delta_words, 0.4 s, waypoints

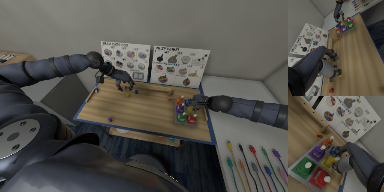R 313 529 317, 0 100 -1, 3 1 100, 17, tips 14 31 124, 25 62 125, 7 63 125, -10 43 56, -22 42 51. L -110 433 385, 0 100 0, -98 0 -21, 34, tips 15 -22 125, 23 -71 125, 6 -71 126, -10 -40 66, -22 -39 60. Base. Head 23 53. Camera 625, 0 79 61, 100 0 0

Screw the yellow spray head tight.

R right 1 down 1 away 1 tipaway 1 cw 54 close 16t504522492i497488496m499490496r500500500l501499500 L right 0 close 1t500499500m500501500r500500499l500500500 B500500500
